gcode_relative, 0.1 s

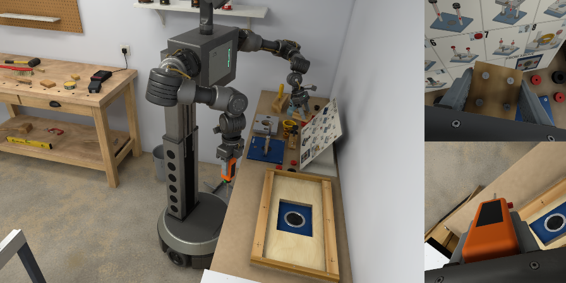R 421 -421 307, 0 0 -100, 16 99 0, 42. L 514 308 225, 50 -6 -86, -11 -99 0, 60. Base. Camera 825 -1256 1064, -41 71 -56, 86 51 2

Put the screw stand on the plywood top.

T1 G91 G1 X0.0 Y0.0 Z0.0 A0.0 B0.0 C0.0 S31.7
T2 G91 G1 X4.5 Y-26.5 Z-5.2 A0.3 B-0.4 C-1.3 S49.6
